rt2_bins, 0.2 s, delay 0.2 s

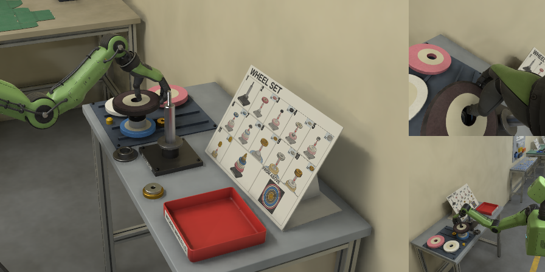R 680 -333 113, 0 0 -100, 88 -47 0, 51, tips 16 14 125, 20 80 125, 4 79 125, -13 75 122. Base. Camera -338 -1612 930, 61 62 -50, 72 -70 2

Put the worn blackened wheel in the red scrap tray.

0 128 127 157 127 129 130 159 128 128 128 128 128 128 128 128 128 128 128 128 128 128 128
